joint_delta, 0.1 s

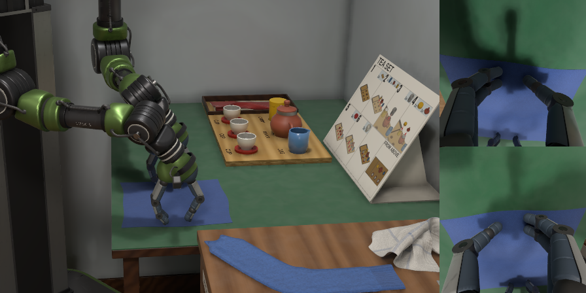R joints -23 10 82 19 -57 148, 535 4 17, -1 -1 -100, -65 -76 1, 35, tips 0 -26 146, 12 26 147, -12 25 147. L joints -28 -14 108 -38 -85 -102, 379 136 17, -1 -1 -100, 65 76 -2, 34, tips 0 26 145, 12 -25 146, -12 -25 146. Torso joints 648. Base. Camera 1587 -1051 763, -62 70 -36, 75 66 2

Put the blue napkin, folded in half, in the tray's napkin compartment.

R500501496500500500493t500506498i500496499m500496499 L502501497503502499494t500494499i500504500m500504500 B500500500
